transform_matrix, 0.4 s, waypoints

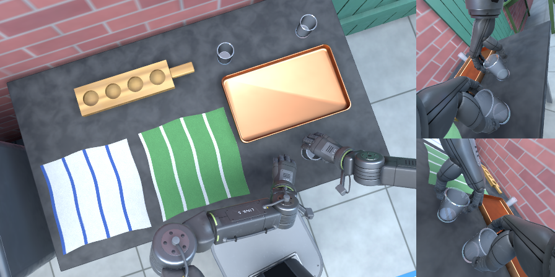R 370 -237 54, 0 0 -100, 90 44 0, 45, tips 13 11 104, 18 69 105, 3 69 105, -10 66 102, -23 68 92. L 355 -129 55, 0 0 -100, -74 68 0, 45, tips 12 -11 104, 18 -69 105, 3 -68 105, -10 -66 102, -23 -68 92. Base. Camera 466 65 1125, 8 -4 -100, -45 -89 0
right matrix: -0.437 0.899 0.000 0.370 0.899 0.437 0.002 -0.237 0.002 0.001 -1.000 0.054; gripper: 0.045; thumb: 0.013 0.011 0.104; index: 0.018 0.069 0.105; middle: 0.003 0.069 0.105; ring: -0.010 0.066 0.102; little: -0.023 0.068 0.092
left matrix: -0.677 -0.736 -0.001 0.355 -0.736 0.677 -0.002 -0.129 0.002 0.000 -1.000 0.055; gripper: 0.045; thumb: 0.012 -0.011 0.104; index: 0.018 -0.069 0.105; middle: 0.003 -0.068 0.105; ring: -0.010 -0.066 0.102; little: -0.023 -0.068 0.092
base: 0.000 0.000 0.000

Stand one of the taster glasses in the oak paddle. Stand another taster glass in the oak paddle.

right matrix: -0.437 0.900 -0.002 0.370 0.900 0.437 0.002 -0.237 0.003 0.000 -1.000 0.054; gripper: 0.028; thumb: 0.014 0.033 0.100; index: 0.017 0.055 0.103; middle: 0.003 0.062 0.104; ring: -0.010 0.063 0.102; little: -0.023 0.065 0.092
left matrix: -0.677 -0.736 -0.002 0.355 -0.736 0.677 -0.002 -0.128 0.002 0.000 -1.000 0.064; gripper: 0.027; thumb: 0.015 -0.033 0.100; index: 0.017 -0.054 0.103; middle: 0.003 -0.061 0.104; ring: -0.010 -0.062 0.102; little: -0.023 -0.064 0.092
